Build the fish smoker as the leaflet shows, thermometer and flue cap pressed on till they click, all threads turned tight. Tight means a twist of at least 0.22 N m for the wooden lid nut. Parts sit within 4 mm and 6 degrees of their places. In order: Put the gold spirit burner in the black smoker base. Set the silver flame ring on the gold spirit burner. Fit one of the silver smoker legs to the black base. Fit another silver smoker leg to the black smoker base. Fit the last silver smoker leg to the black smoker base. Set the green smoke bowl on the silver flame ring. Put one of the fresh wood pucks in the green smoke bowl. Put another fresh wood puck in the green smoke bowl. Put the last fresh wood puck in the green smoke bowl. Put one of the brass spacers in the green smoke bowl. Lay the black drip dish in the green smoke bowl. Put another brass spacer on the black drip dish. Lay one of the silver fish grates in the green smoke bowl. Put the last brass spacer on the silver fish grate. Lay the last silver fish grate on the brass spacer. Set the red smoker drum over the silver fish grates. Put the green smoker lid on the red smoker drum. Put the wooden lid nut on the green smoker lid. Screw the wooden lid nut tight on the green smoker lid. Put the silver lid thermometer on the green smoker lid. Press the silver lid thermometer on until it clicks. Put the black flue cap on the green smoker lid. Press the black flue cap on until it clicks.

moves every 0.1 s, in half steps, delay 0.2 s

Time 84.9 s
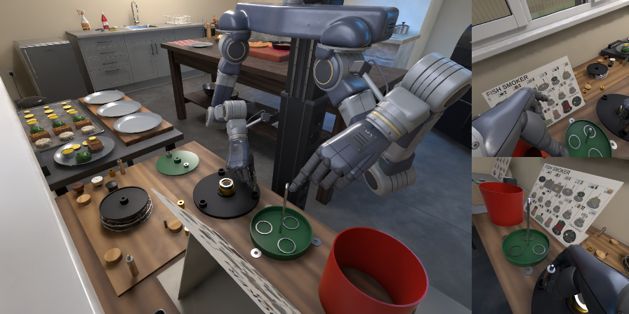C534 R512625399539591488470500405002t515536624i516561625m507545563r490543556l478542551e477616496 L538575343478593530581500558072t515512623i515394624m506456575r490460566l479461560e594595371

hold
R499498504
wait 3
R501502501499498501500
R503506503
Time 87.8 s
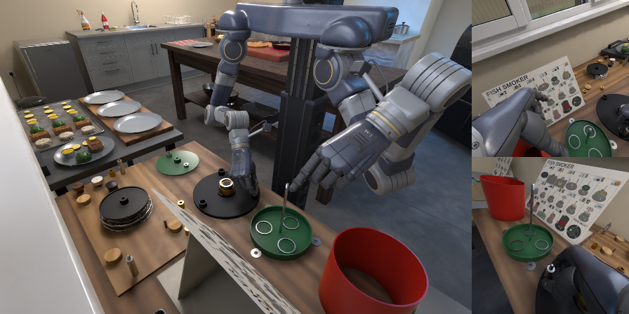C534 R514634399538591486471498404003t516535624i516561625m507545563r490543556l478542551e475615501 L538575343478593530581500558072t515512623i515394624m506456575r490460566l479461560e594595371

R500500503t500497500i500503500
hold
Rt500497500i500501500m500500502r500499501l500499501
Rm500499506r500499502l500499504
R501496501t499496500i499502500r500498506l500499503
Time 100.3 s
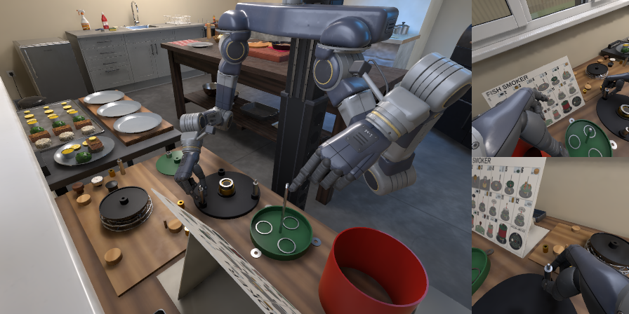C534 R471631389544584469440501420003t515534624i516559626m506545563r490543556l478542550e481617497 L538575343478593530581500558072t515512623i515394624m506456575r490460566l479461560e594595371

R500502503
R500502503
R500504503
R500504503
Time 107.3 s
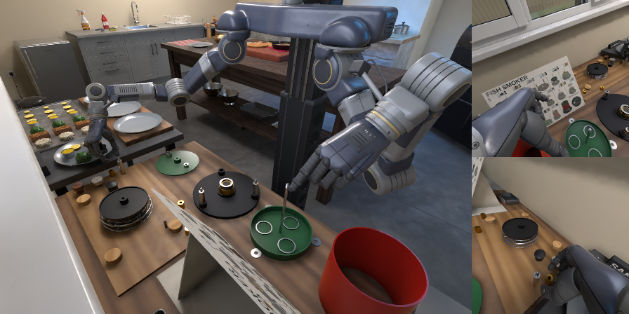C534 R386625432539591488471500404017t515525624i515570625m507544574r490540566l479539559e437589502 L538575343478593530581500558072t515512623i515394624m506456575r490460566l479461560e594595371

R514530497t500503500i500497500l501500500
R513524498i500499500
R510516498t500505500i500497500
R506508500i500497500
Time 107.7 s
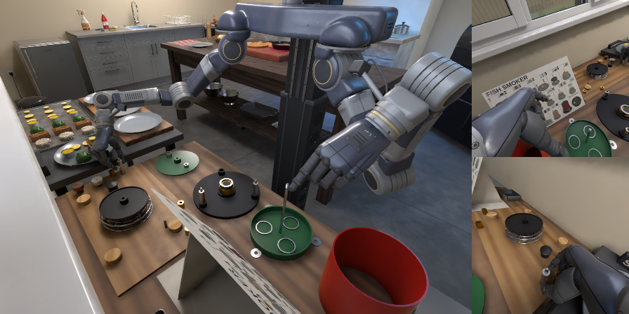C534 R389632431539591488471500404013t515527625i516568625m506543574r490540566l479539560e440593502 L538575343478593530581500558072t515512623i515394624m506456575r490460566l479461560e594595371

Rt500504500
R501500501t500504500i500496500
Rt500505500
Ri500496500
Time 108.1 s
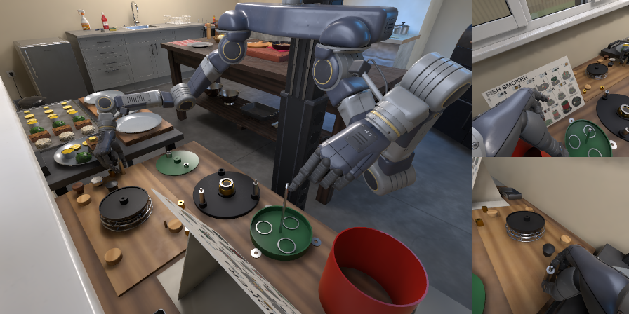C534 R391635430539591488471500404007t515532624i516565625m506543574r490540566l479539559e441594502 L538575343478593530581500558072t515512623i515394624m506456575r490460566l479461560e594595371

Rt500502499i500498499
Rt500506498i500493498m501500499r500501499l500500499
Rt501512496i501488496m501500497r500500497l500500497
Rt501514495i502487496
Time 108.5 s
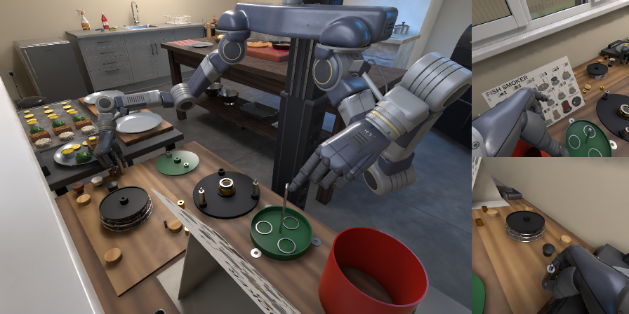C534 R391635430539591488471500404003t515535625i516563625m506543574r490540566l479539559e441594502 L538575343478593530581500558072t515512623i515394624m506456575r490460566l479461560e594595371

R501494501m500500497r500500497l501500497
R500478503i502487496m500500497r500500497
R507462504499500501500m500500497l501501498
R537462502499494501500m500500497r499500497l500500498
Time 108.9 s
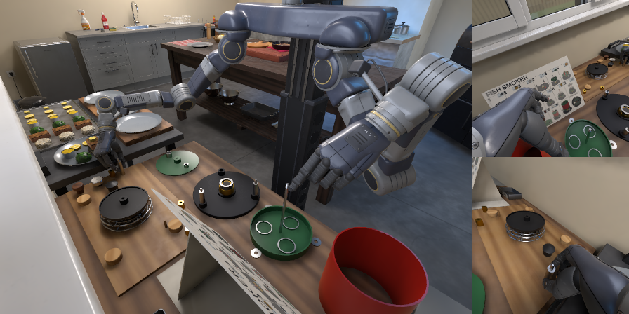C534 R391635430539591488471500404001t515536624i516562625m507544571r491540563l479539556e441594502 L538575343478593530581500558072t515512623i515394624m506456575r490460566l479461560e594595371

R569470500500486500500
R589480499500480500500m500500497r500501497l500500498
R598492499499478499500
R599496500500478497500m500500497r500501498l500501499e536528512
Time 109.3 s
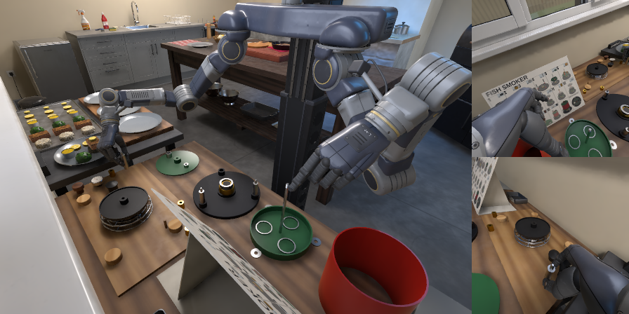C534 R398628430539592490476500403001t515536624i515562625m507544567r490540559l479539554e444597505 L538575343478593530581500558072t515512623i515394624m506456575r490460566l479461560e594595371

R598496499501478499500e534524510
R598496499500478500500e537524505
R598496499499478499500m500501498r500501499l500501499
R600496499500478497500
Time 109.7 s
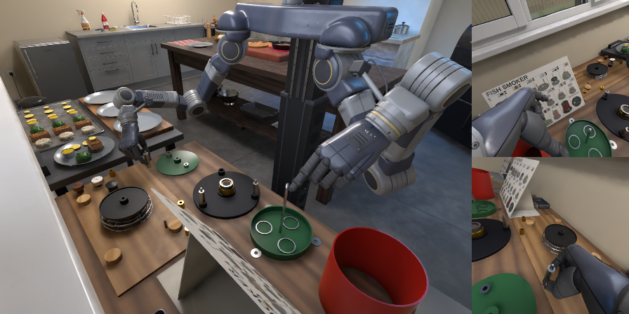C534 R420626430540592497492500400001t515536624i515562625m507544564r490541557l479540552e453604507 L538575343478593530581500558072t515512623i515394624m506456575r490460566l479461560e594595371

R600498499501478499500
R598498499500478500500r499502499l500501500
R598498499500478500500
R599498500500478500500
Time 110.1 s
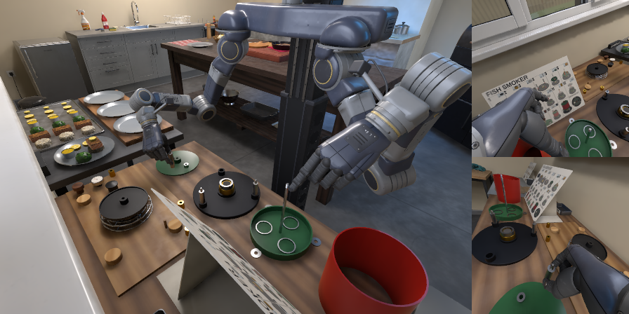C534 R442626429540592503509500400002t515536624i515562625m507545562r490542556l478541551e463610507 L538575343478593530581500558072t515512623i515394624m506456575r490460566l479461560e594595371

R599498500500478500500e538516495
R598498499500478497500e538514495
R595498499500480497500e539512491
R578498500500484500500
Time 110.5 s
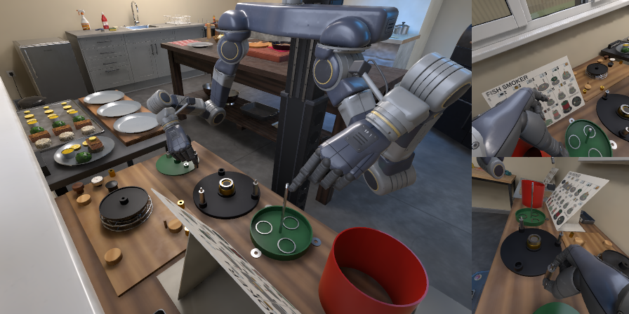C534 R464626429538592510526500403002t515536624i515562625m507545562r490543556l478542551e473614505 L538575343478593530581500558072t515512623i515394624m506456575r490460566l479461560e594595371

R554498502500488500500
R528500502
hold
hold
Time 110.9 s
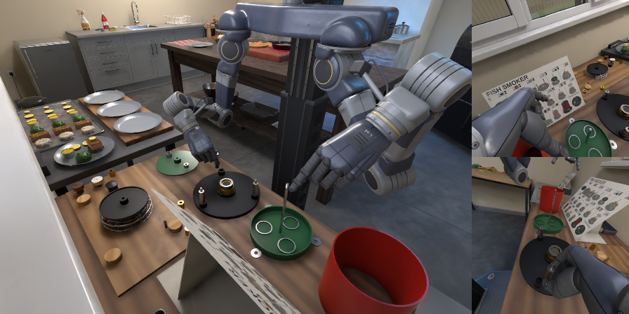C534 R481625428537592515538500407002t515536624i515562625m507545562r490543556l478542551e480616504 L538575343478593530581500558072t515512623i515394624m506456575r490460566l479461560e594595371

hold
hold
hold
R503502506499498499500
